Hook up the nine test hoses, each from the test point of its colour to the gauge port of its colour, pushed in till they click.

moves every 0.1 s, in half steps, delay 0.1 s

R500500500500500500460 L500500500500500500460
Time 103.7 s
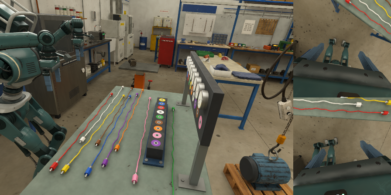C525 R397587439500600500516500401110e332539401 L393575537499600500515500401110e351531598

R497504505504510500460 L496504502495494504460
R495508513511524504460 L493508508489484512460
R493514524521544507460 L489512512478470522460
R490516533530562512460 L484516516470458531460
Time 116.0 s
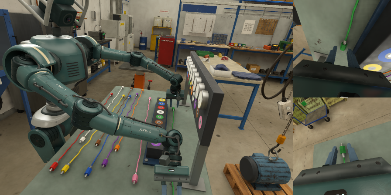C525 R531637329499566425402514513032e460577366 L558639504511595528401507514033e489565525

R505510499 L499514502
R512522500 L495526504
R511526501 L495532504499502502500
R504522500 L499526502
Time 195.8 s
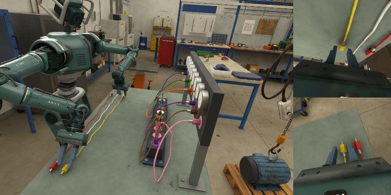C525 R432640369488575435402500518032e380560376 L466641543510586550402500520032e478564583

R499518502 L497520501500498500500
R500510500 L500512500
hold
R500502500
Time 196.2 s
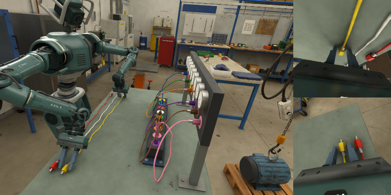C525 R432644369488575435402500518032e383560376 L465645544510586551402500519032e478567582

hold
hold
R500500500500500500468 L500500500500500500468
hold
hold
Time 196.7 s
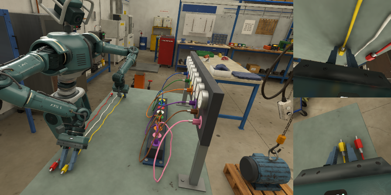C525 R432644369488575435402500518024e384560376 L465645544509586551402499519024e478567582

hold
R502496501 L501498498498500499500
R510474506500496500500 L506478497496498495500
R524448514502492501500 L514456492491494492500
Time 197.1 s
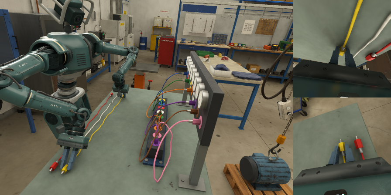C525 R432643369488575435402500517019e383560376 L466644543510586550402500519019e478567582

R550428529501482503500 L529442482483484486500
R572418543499472502500 L543442474475476479500
R587420557499466502500 L552446470470474476500
R591426563499464502500 L553454468468474475500e493468528
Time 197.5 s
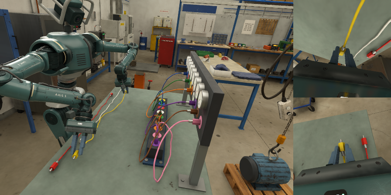C525 R447626378500575434400499498019e387559376 L474631538516592537401516503019e477559589

R589432570499464502500e574484503 L554458466468474475500
R589436574499466502500e579480511 L553460464469474478500
R590440577499466502500e583476515 L555464465469474478500
R589442578499466502500 L554468466469476478500
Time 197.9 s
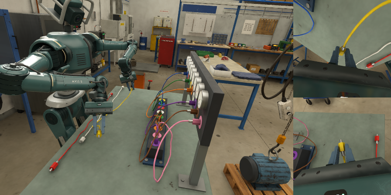C525 R463613391514575435403497476019e399556377 L484624531525594521406529481019e476555592

R587444582500466500500 L553468468469476478500
R588448585500464500500 L551470467469476478500
R589452586500464500500e578470538 L554474466469476478500
R590452588503466499500 L556476467471476479500
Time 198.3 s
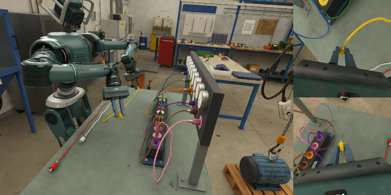C525 R482602408529575441412496452019e417552382 L495617524538592506417537457019e475555595

R589454590503466499500 L556478470470474480500
R588456587503466499500 L556480470468474479500
R589456586501464498500 L558482471468476479500
R589456586501464498500e555476552 L559486474468476479500
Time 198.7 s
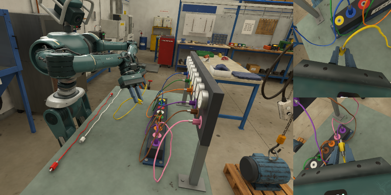C525 R504591429544576452429497429019e436545394 L509613517553585493435535432019e475558595

R591458587501464498500e554474559 L561488475468474479500
R593462588501464498500e550480558 L562492476469474478500
R595470587503464499500e549494560 L564494477467472477500
R597478583502462497500e544498560 L563498478465472477500
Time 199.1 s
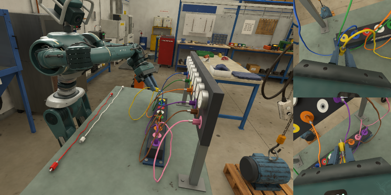C525 R521584445554576464447497415019e444541404 L521611512566574487453527416019e475562594

R598490582502462497500e544504564 L562504480465472477500
R597502576502462497500e539512561 L560508484466472478500
R589512562502466497500 L550512485471474481500
R575514543500474496500 L537516487477478484500
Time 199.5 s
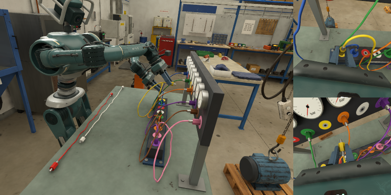C525 R542583462562576482472499404019e454542417 L534612508579559486475510404019e476569590

R557512526499482497500 L524520491484484488500
R541508512499488497500 L514522496489490491500e499518490
R522506501500494500500 L505514499
L500506500
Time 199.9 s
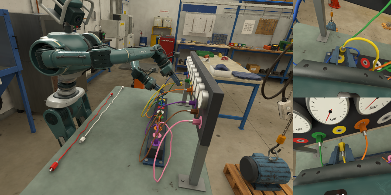C525 R553585467565575490485500401019e458546426 L538616507585552488486501401019e476576586

hold
hold
hold
hold
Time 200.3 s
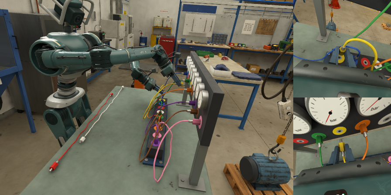C525 R553585467565575490485500401019e459546427 L538616507585552488486501401019e476576586

L502498501
hold
hold
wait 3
R506500497500496500500 L497508501498500499500
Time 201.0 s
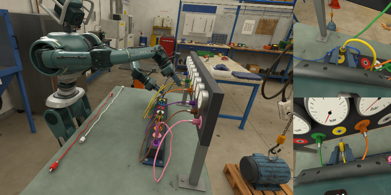C525 R553585467565575490485500401019e459546426 L538616507585552488486501401019e476576586

R517498494500494500500 L496514500
R526498492 L496522500498500499500
R530498496 L498524499
R524500498 L500522500
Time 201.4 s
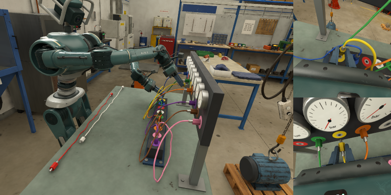C525 R557584465565575492487500401019e459547428 L538619507585551487486500401019e475577586

R517502498 L500516500
R515500497500500500500 L500516500
R515500497 L500520500
R523500497499500497500 L502530501500500504500
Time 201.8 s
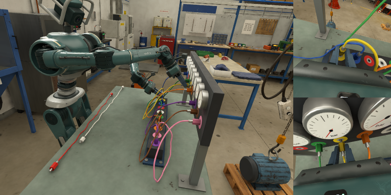C525 R561584465565576492488500401019e461548432 L538623507585550487486500401019e475580586

R532502493 L503544502502500508500
R537504491500500493500 L504558500502500513500e499510490
R537504491 L504560500501500514500
R537504491499500490500 L504560500
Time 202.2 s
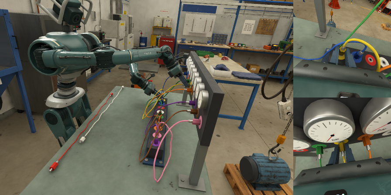C525 R563584465565575492488500401019e462549437 L537625507585551487486500401019e474581584

L504560500
hold
hold
hold
R519502495501500498500 L504532500500500507500
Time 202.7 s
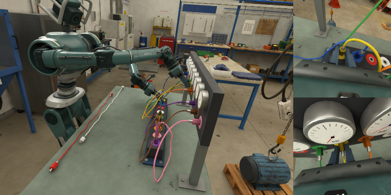C525 R564584465566574491488500401019e462549437 L537626507585551488486500401019e474581584

R507502495501500503500 L502516501501500503500
R502502497 L502506501499500502500
R497502498 L502498501500500500500
R497502498500502500500 L502496501
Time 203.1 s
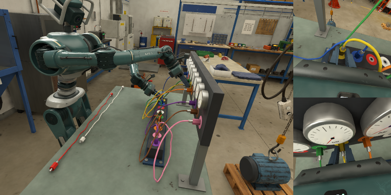C525 R564584465565575492488500401019e462549435 L537626507585551487485500401019e474581585

hold
hold
R498498499500500500500
L502496501
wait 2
R498500499500500500513 L502496501498498499513
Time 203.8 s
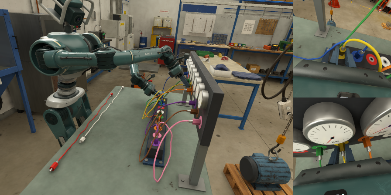C525 R564584465566575492488500401019e461549435 L537626507585551487485500401019e474581585

hold
hold
R499500502
R492496502499502502500 L487502502502500501500
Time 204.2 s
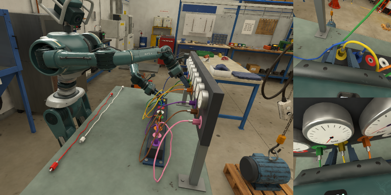C525 R564584465566575492488500401032e461549435 L538625507585551488486499401032e474581585

R468482503501504503500 L463490504503502502500
R438476499502510504500 L431482509510506506500
R405486492504520505500 L397480515523510513500e500478523
R384508485505530507500 L381484519530516520500e502470520
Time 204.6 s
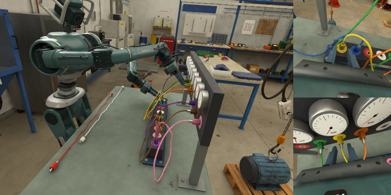C525 R555581465564576489483501402032e459546429 L528622508584554488483504402032e474580588

R381528471505538507500 L388492530536520525500e502464524
R388544459505540507500 L403500541539524529500e498466527
R396556448503540506500 L419506553537524533500e494466535
R403562440503540506500 L430508561534524533500e489464544
